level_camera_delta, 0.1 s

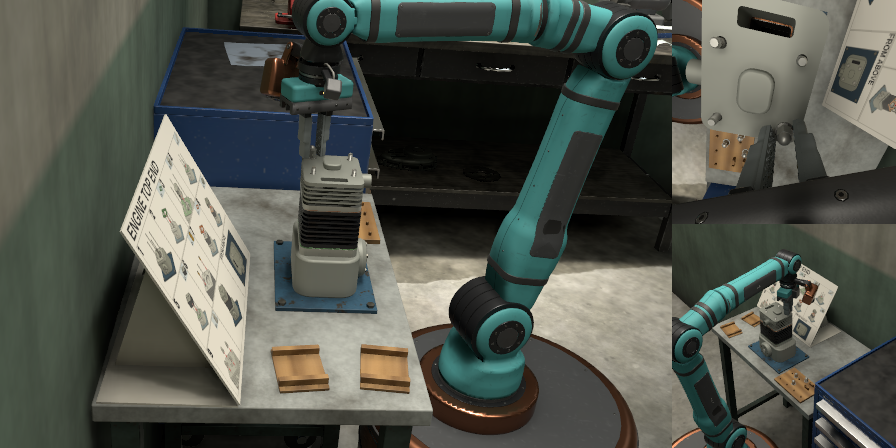R 4 498 1255, 0 100 0, -87 0 -49, 19. Camera 728, 4 45 89, 100 -9 0

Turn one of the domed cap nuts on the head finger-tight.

R500500500500434500500
